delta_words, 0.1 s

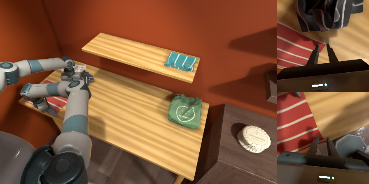R -556 959 675, 17 98 13, 56 2 -83, 33. L -466 968 874, 1 99 -15, 99 1 14, 32. Base. Camera 983, 1 74 67, 100 -2 0

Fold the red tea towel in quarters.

R down 2 away 1 L down 4 tipaway 0 open 1 B500500500
